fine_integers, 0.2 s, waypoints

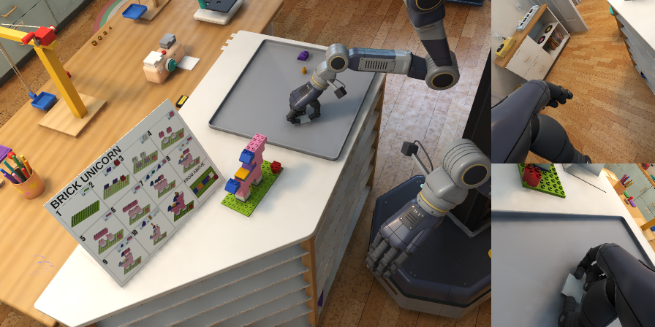R 350 -355 1, 0 0 -100, 96 -27 0, 16, tips 17 25 107, 17 67 107, 6 44 68, -10 40 60, -21 40 54. L 516 232 235, 0 0 -100, -100 0 0, 96, tips 15 12 123, 21 -106 124, 4 -106 125, -13 -107 122, -28 -104 102. Base. Camera 909 553 1139, -22 -59 -78, -86 49 -14
35024,-35487,81,24976,19003,37,1554,1714,2493,10654,1736,6723,10749,592,4371,6806,-955,3991,6032,-2063,3956,5435,51612,23182,23520,22206,-22200,-9,9600,1505,1199,12309,2110,-10566,12423,400,-10620,12530,-1254,-10690,12154,-2814,-10437,10222,0,0,0

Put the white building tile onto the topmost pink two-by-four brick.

35006,-35477,51,24985,19009,22,102,1678,2935,10495,1832,6111,10591,692,4370,6596,-959,3995,5809,-2052,3961,5284,51612,23151,23525,22212,-22206,-7,9600,1505,1199,12309,2110,-10566,12423,400,-10620,12530,-1254,-10690,12154,-2814,-10437,10222,0,1,3
